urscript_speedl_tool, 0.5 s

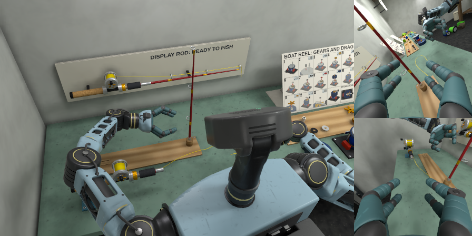R 229 834 678, -92 38 -11, -12 0 99, 50, tips 18 -33 131, 19 33 131, -19 33 131, -19 -32 131. L -16 798 794, 97 20 15, 3 51 -86, 50, tips 18 33 131, 19 -33 131, -19 -33 131, -19 33 131. Base. Camera 995, 0 70 72, 100 0 0

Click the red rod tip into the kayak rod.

speedl(in_tool([0.000, 0.000, 0.000, 0.00, 0.00, 0.00]), a=5) # right
rq_move(140) # right
set_thumb([0.000, 0.000, 0.000]) # right
set_index([0.000, 0.000, 0.000]) # right
set_middle([0.000, 0.000, 0.000]) # right
set_ring([0.000, 0.000, 0.000]) # right
speedl(in_tool([-0.014, -0.027, 0.010, 0.23, 0.20, -0.71]), a=5) # left
rq_move(142) # left
set_thumb([0.000, 0.000, 0.000]) # left
set_index([0.000, 0.000, 0.000]) # left
set_middle([0.000, 0.000, 0.000]) # left
set_ring([0.000, 0.000, 0.000]) # left
set_base([0.000, 0.000, 0.000])
